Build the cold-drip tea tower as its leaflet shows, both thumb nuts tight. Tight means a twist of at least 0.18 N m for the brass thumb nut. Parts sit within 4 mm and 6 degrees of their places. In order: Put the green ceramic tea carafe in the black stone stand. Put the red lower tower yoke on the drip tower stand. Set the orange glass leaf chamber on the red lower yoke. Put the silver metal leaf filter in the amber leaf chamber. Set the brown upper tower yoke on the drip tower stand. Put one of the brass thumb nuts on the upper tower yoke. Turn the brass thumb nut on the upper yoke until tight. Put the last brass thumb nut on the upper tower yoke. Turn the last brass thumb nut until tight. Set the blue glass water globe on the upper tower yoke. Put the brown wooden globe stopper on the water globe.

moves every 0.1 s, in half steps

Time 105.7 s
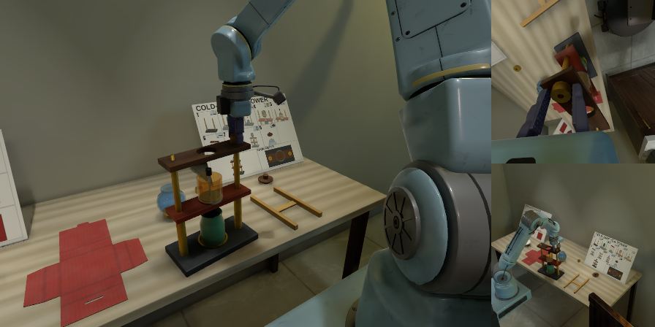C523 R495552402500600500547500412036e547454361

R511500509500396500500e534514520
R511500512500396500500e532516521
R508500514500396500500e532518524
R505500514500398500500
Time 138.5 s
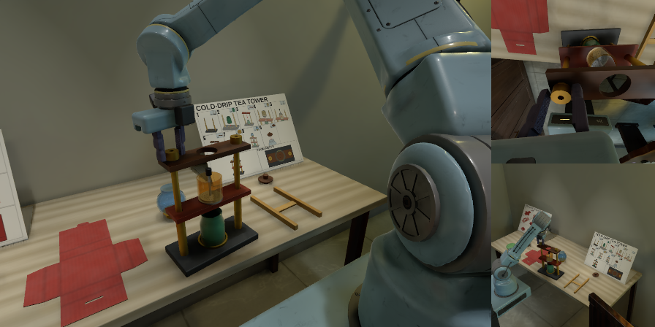C523 R464552384500600500561500579035e536462378

R498500501
hold
hold
R501500494500526500465
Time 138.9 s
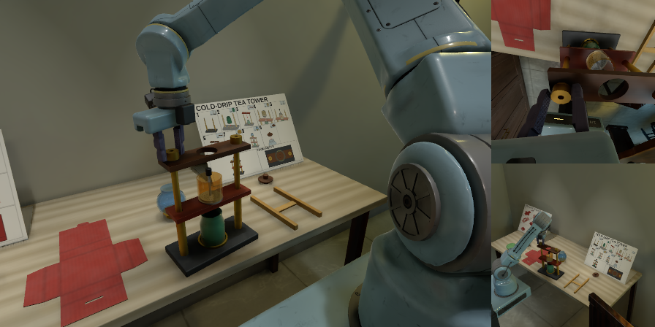C523 R464552384500600500557500582035e536463378

R503500488500552500500
R505500486500576500500e473460453
R506500488499596498500e456442426
R503500488500606500500e462452434
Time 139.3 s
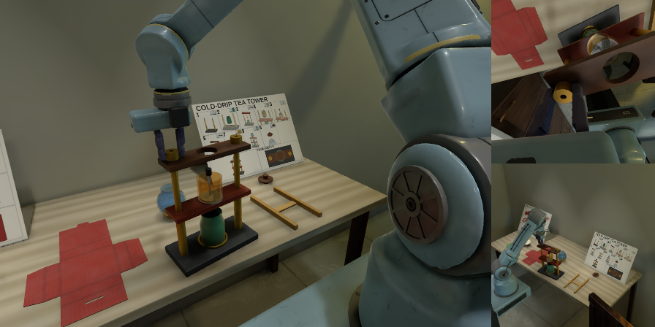C523 R465552382500600500587500549027e531455369

R503498488500606500500
R501498487500604500500
R498498487500606500500
R495498489500606500500
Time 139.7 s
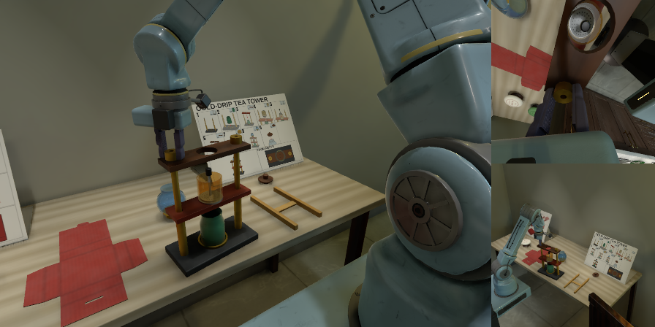C523 R465553379500600500596500471026e525450361

R493498490500608500500
R491498491500610500500
R490498493500610500500
R489498495500610500500
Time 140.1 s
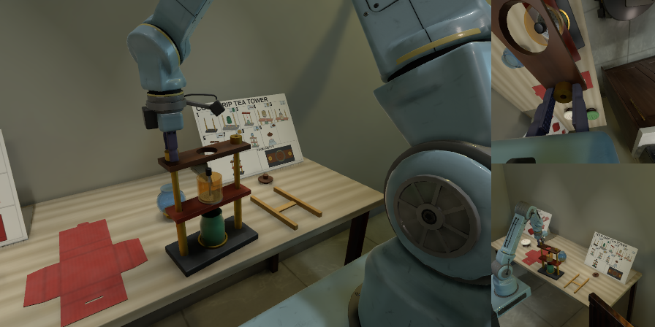C523 R463553377500600500543500410026e520447354

R489498498500612500500
R488498501500614500500
R488498504500614500500
R490498507500616500500
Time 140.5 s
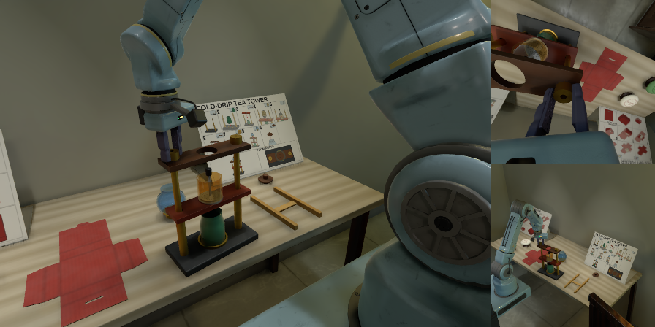C523 R460553377500600500450500414026e513447348

R491498509500616500500
R495498511500614500500
R497498512500616500500
R499498513500616500500
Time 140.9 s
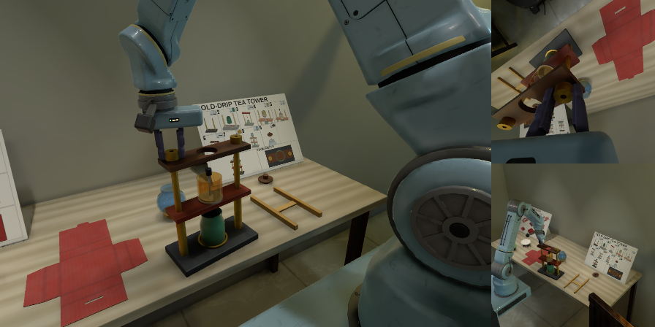C523 R458553380500600500401500485026e507447343

R504498512500614500500
R505498511500616500500
R507498510500616500500e484502482
R510498507500614500500
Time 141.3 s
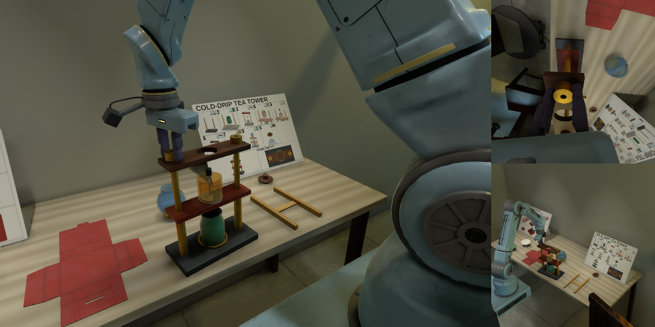C523 R459553383500600500425500567026e503448339

R512498506500614500500
R512498503500616500500
R514498499500616500500
R513498498500614500500
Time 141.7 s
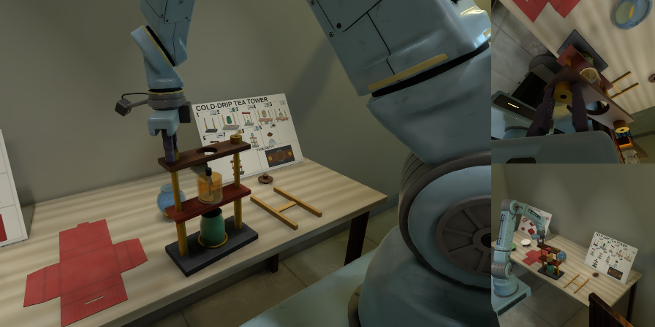C523 R462553384500600500504500600026e498448334

R514498495500616500500
R511498492500608500500
R509498491500586500500
R506498495500552500510
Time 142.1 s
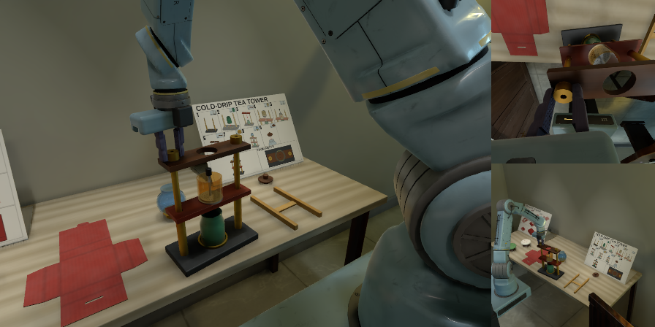C523 R464553383500600500569500572026e493449327

R504498502500500500509
R500500507500454500500
R494502509500418500500
R489500508500396500500
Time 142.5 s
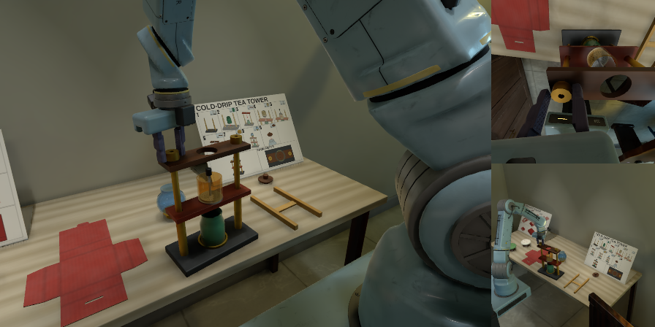C523 R464553383500600500562500579036e495449329

R485500506500390500500e526496536
R484500502500390500500
R484500499500388500500
R485500496500390500500
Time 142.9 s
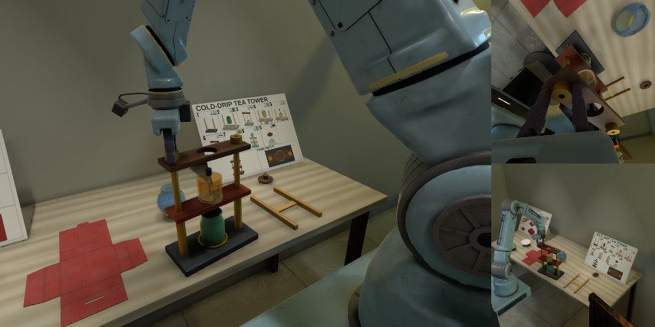C523 R461553384500600500472500596036e500448336

R487500492500392500500
R487500489500392500500
R491500487502390499500
R495500486502390499500
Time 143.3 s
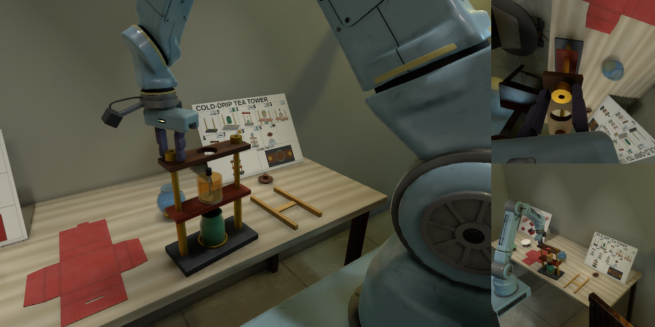C523 R458553382500600500410500543036e504448341

R498500484500390500500
R501500484500390500500
R502500486500392500500
R505500486500390500500
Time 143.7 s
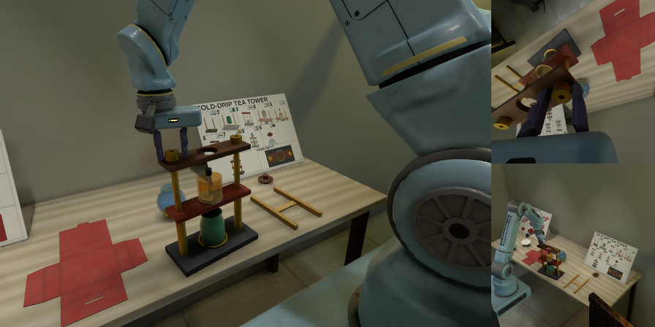C523 R458553379500600500404500471036e509447345

R511500487500390500500
R512500489500390500500
R513500493502392499500
R515500494502390499500e532500527
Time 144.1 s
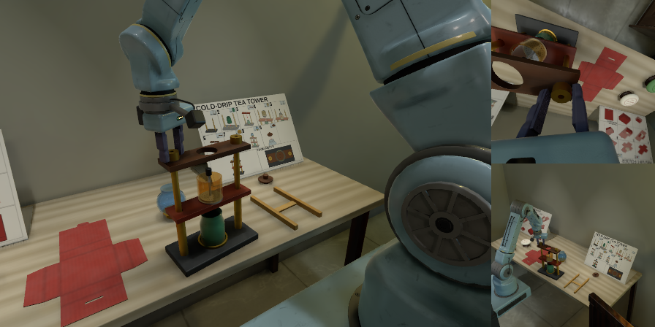C523 R460553376500600500468500405036e515447349

R516500498500390500500
R517500503500390500500
R515500504499390498500
R513500508499392498500
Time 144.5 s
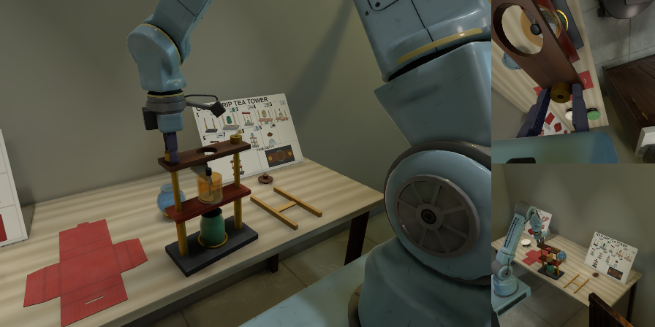C523 R464553376500600500550500413036e521447355

R511500512500394500500
R508500511500396500500
R505500514500396500500
R503500518500394500500
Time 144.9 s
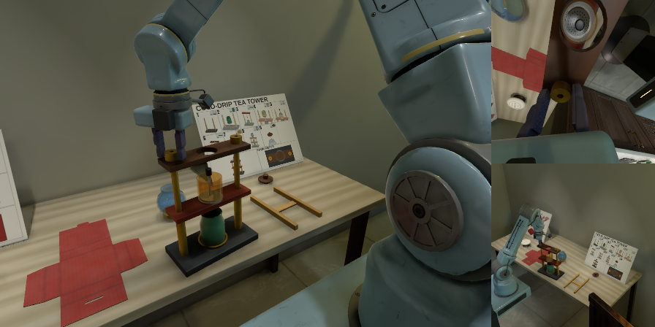C523 R466553379501600500594499467036e527450361

R502502516500394500500
R498502514500396500500
R494500512499396498500e521530542
R491500511499396498500e533548563
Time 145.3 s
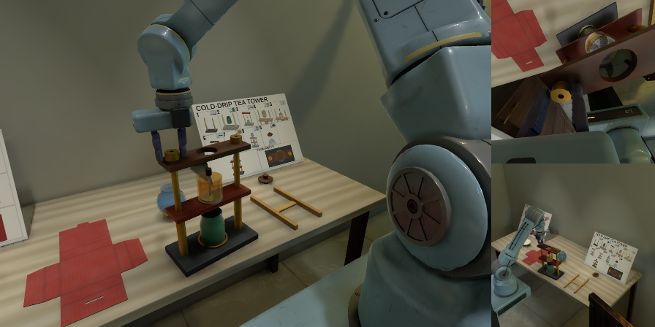C523 R465553382500600500584500554036e531455369

R491500509500412500500e528548556
R491500504500436500500
R492500499500464500500
R496502498500486500500
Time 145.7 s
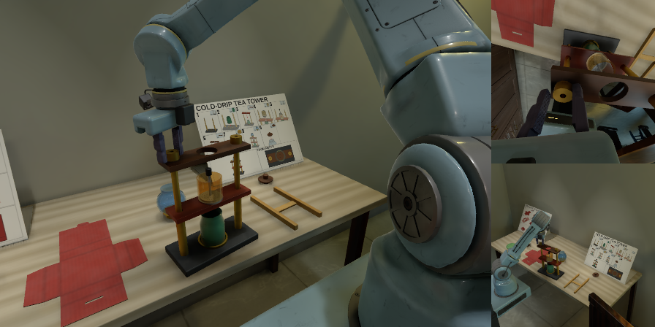C523 R463552383500600500547500588036e535462377

hold
hold
R502500496500526500465
R504500495500552500500
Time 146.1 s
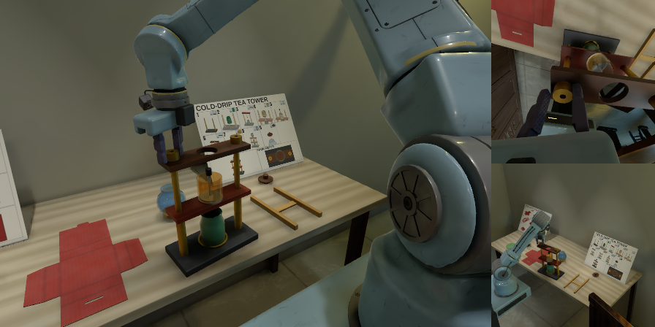C523 R464553383500600501552499585035e535461377

R506500491498574501500e490476475
R507500490498592501500e483466463
R506500488500602500500
R503500488500604500500
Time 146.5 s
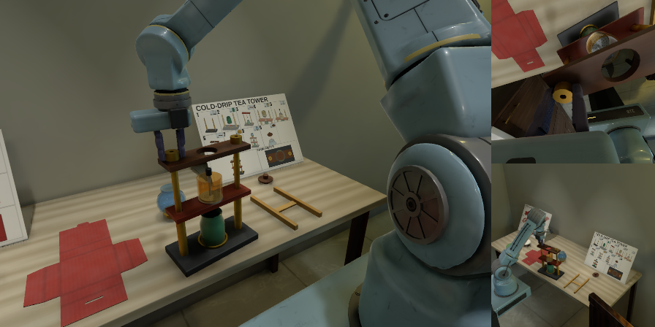C523 R465553381500600500594500535027e531455370

R501500487500602500500
R498500487500606500500
R496500488500606500500
R495500489500606500500
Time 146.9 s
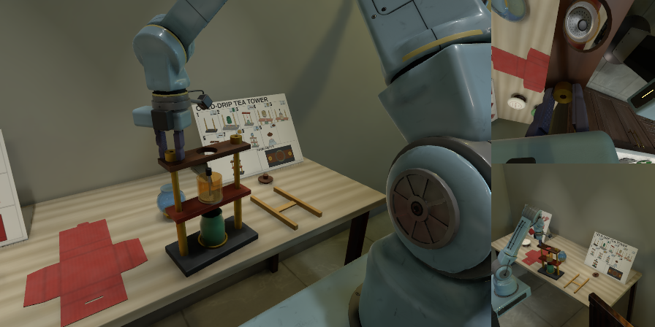C523 R465553379500600500591500457027e527451363

R493500490500606500500
R490500493500608500500
R488500494500610500500
R488500497500612500500
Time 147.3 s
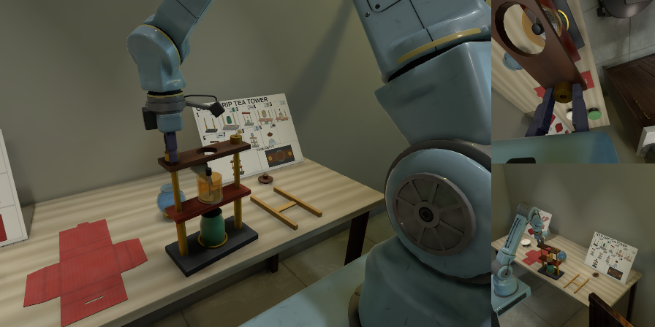C523 R463553377500600500530499404027e521448356

R487500499500612500500
R488498501500612500500e478498479
R489498505500610500500
R490498507500612500500
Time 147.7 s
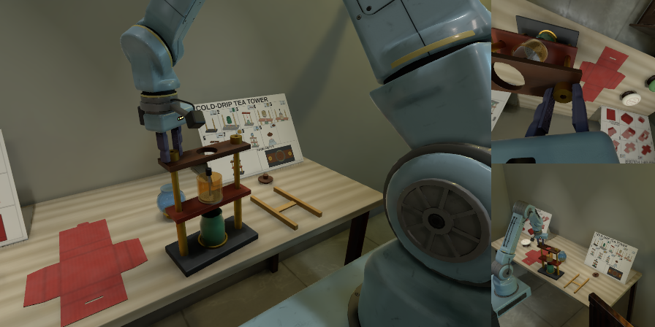C523 R460553377500600499447500415027e515448351

R491498509500612500500
R495498511500610500500
R498498511500610500500
R501498512500612500500
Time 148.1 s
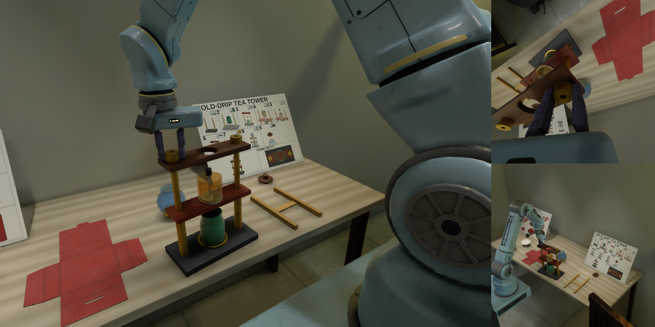C523 R458553380500600500401500483027e510447346

R503498510500612500500
R505498511500610500500
R509498509500610500500
R510498507500612500500
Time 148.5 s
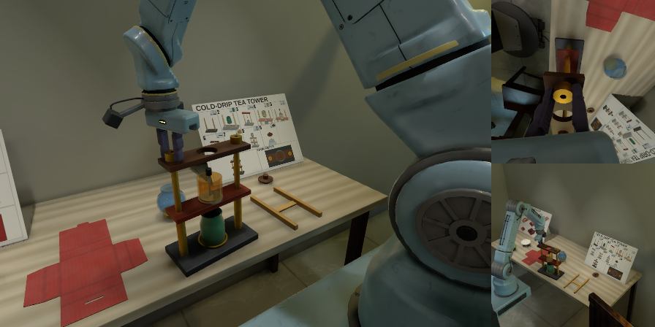C523 R459553382500600500423500564027e505448342

R511500505500610500500
R512500503500610500500e488498479
R513500501500612500500
R513500498500610500500
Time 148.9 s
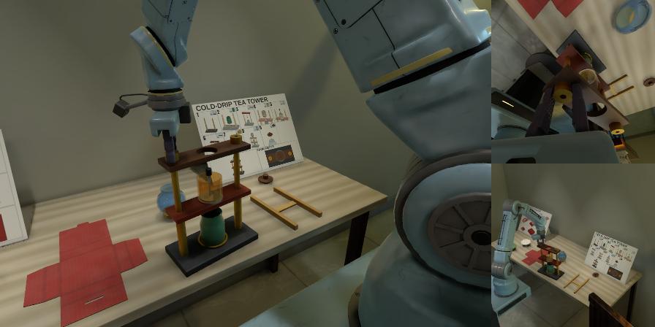C523 R461553384500600500487500599027e501448337

R514500495500612500500
R511500492500612500500
R509500491500600500500
R506500491500578500500
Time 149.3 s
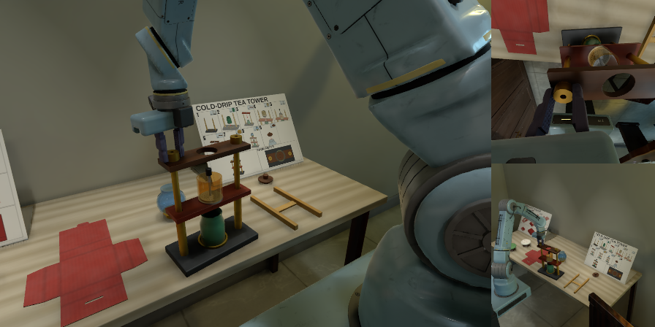C523 R464553383500600500572500570027e496448330

R504500495500540500510e485504479
R502498503500490500508
R500500507500444500500
R495500511500410500500
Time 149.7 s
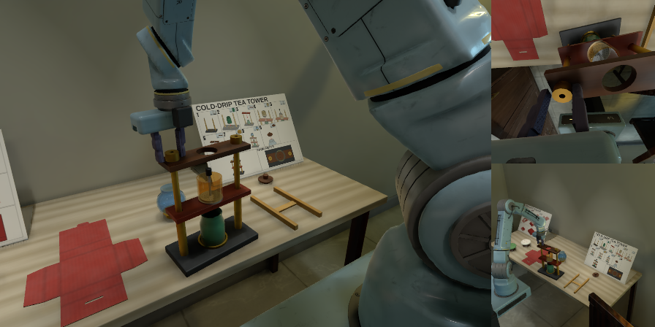C523 R465553383500600500570500571035e496448329

R489500508500396500500
R485500506500390500500
R484500502500390500500
R484500499500390500500
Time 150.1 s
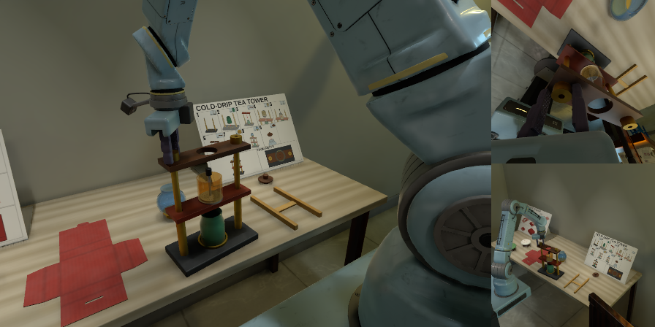C523 R462553384500600500506500600035e500448336

R485500496500390500500
R485500493500390500500
R487500489500390500500
R491500487500390500500
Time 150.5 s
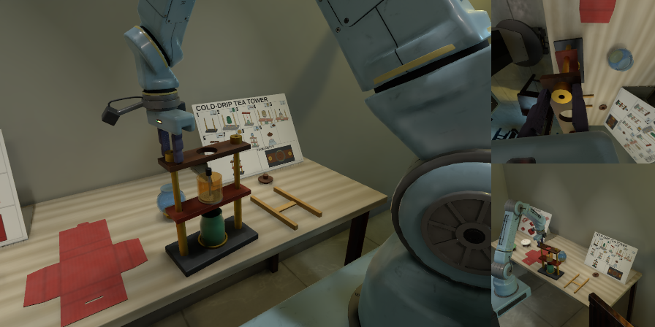C523 R459553383499600500422500563035e504448341

R495500486500390500500
R497500485502392499500
R501500484502390499500
R503500483499390498500
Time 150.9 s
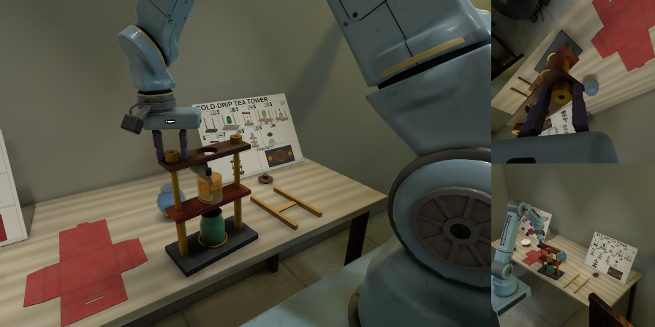C523 R458553380500600500400500493035e508447345

R505500486499392498500
R509500489500390500500e529498526
R512500489500388500500e532498527
R514500492500390500500
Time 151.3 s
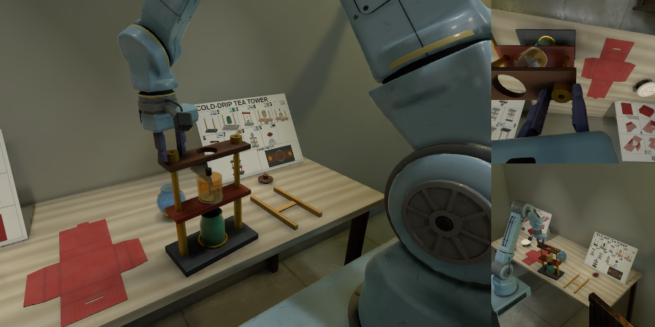C523 R460553377500600500448500415035e514447350

R515502494500390500500
R516500498500390500500
R517500503500390500500
R514500505500390500500
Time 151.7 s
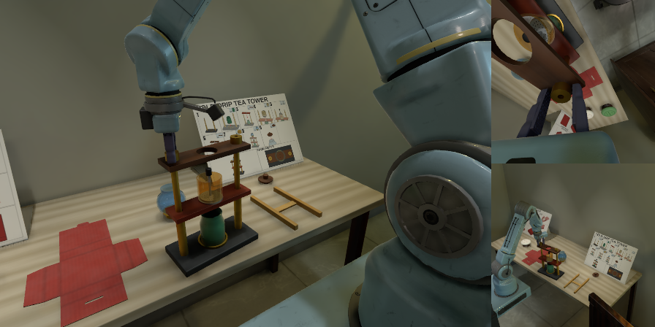C523 R463553376500600500529500404035e520448355

R513500508500392500500
R513500511500392500500
R509500513500394500500
R505500514500396500500
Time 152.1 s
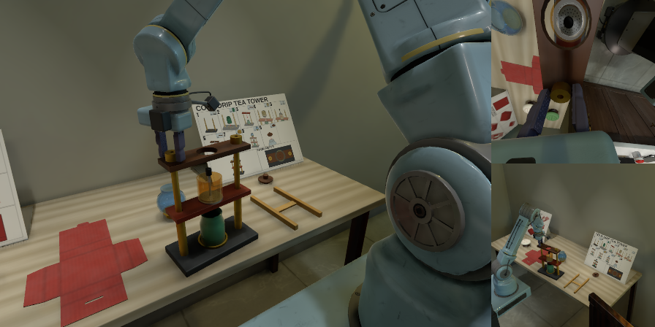C523 R465553378500600500586500449035e526450361

R503500515500398500500
R502502516500396500500e524524537
R498502514500398500500e523526538
R495502514499396498500e524536547
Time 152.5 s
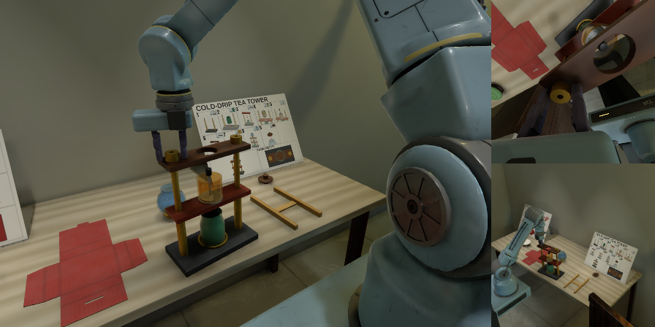C523 R466553382500600500594500534035e531454369

R491500511499398498500e535558569
R491500509500416500500e533558565
R491500504500438500500e514536537
R490500497500464500500
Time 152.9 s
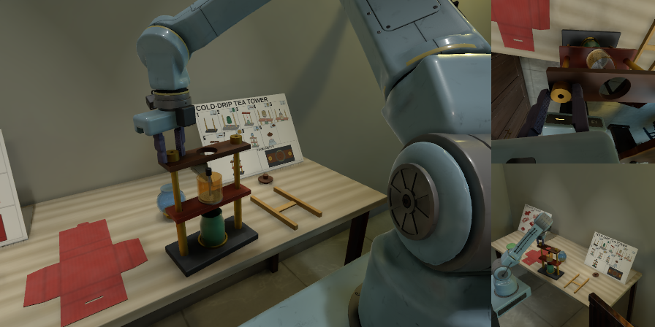C523 R464553383500600500555500584035e537465380

hold
hold
hold
hold
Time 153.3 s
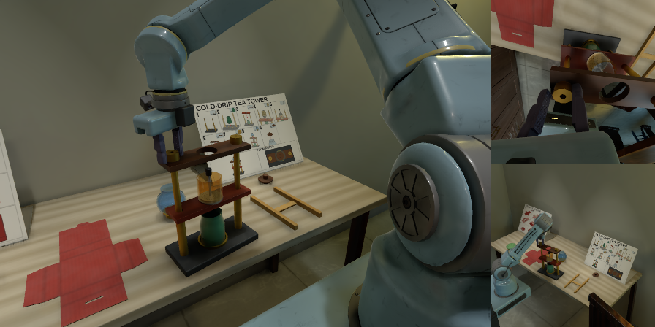C523 R464553383500600500550500587035e537465380

R502500496500524500465
R504500495500550500500
R506500491500576500500e478458456
R507500490500594500500e460436428
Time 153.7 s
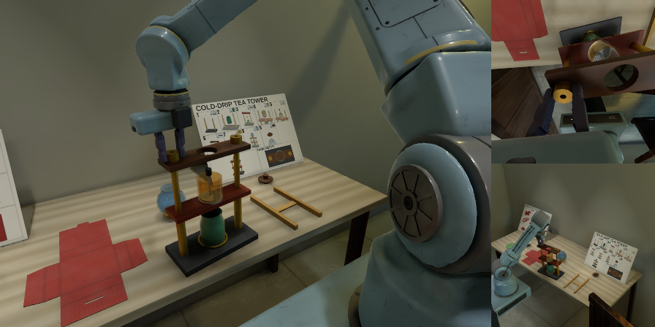C523 R465553382500600500582500557027e535461376

R505500489500602500500e466448436
R503500488500604500500
R502500489500604500500
R499500488500604500500
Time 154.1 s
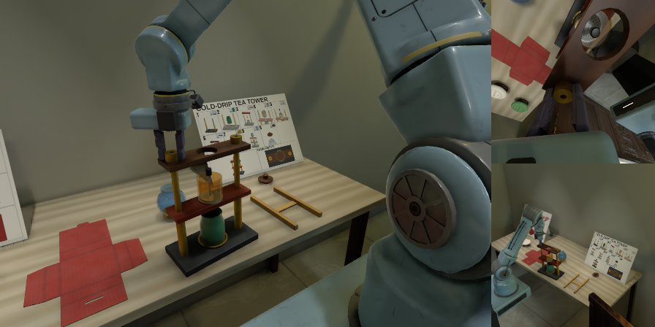C523 R465553380500600500598500482026e528453365

R497500490500606500500
R495500489500608500500
R493500490500608500500
R490500493500610500500
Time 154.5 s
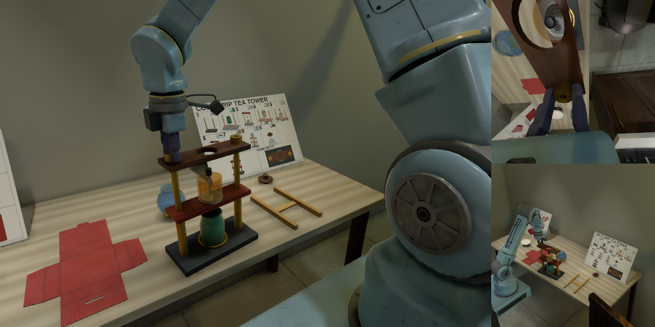C523 R463553377500600499553500415026e523449358

R489500495500610500500
R489500498500612500500
R488500501500612500500
R490500503500614500500
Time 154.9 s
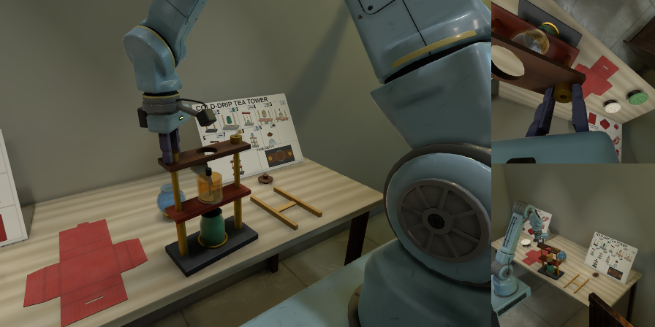C523 R461553377500600500471500404026e517447352

R491500504500612500500
R492498506500612500500e478500484
R494498509500610500500
R495500511500612500500
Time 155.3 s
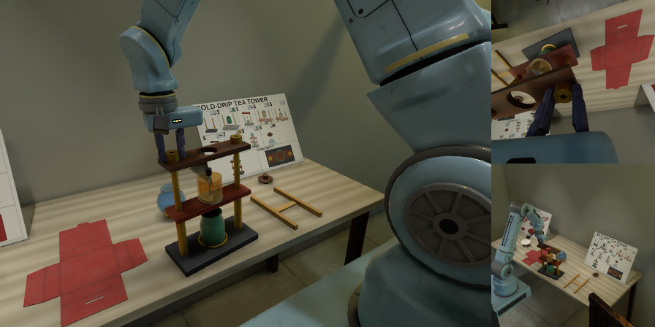C523 R459553379500600500409500459026e511447347

R497498510500598500500
R500498507500568500500
R501498504498546501500
R502498503498536501500
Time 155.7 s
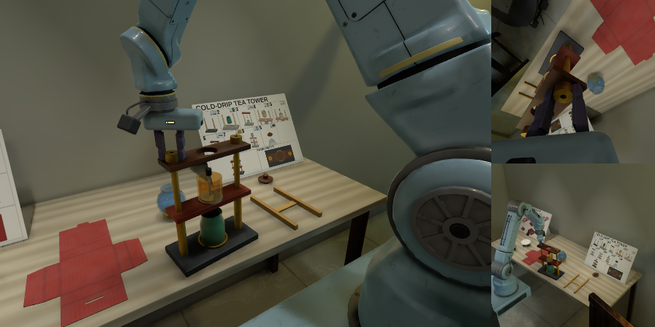C523 R458553381500600500400500508026e508447344

R502498503500536500500
R502498503500536500500
R502498503500550500500
R505498506500582500500
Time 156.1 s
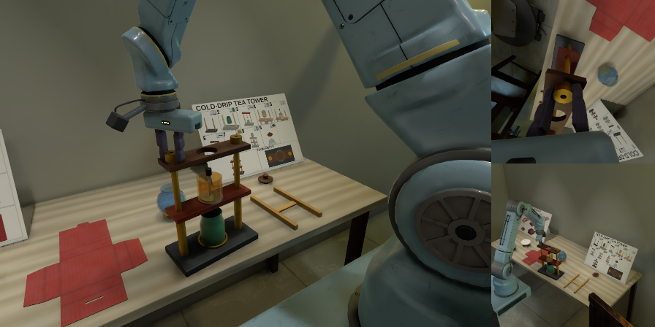C523 R459553382500600500410500544026e506448343

R507500507500604500500
R510500507500610500500
R511500505498606501500
R510500503500592500500
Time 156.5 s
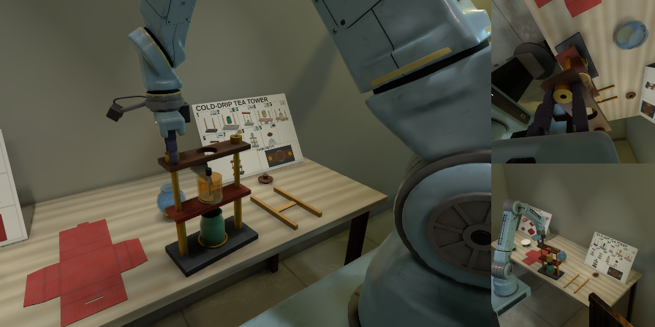C523 R461553384500600500470500595026e501448338

R508498501500574500500
R507498500500556500500
R504498499500546500500
R504498499500542500500
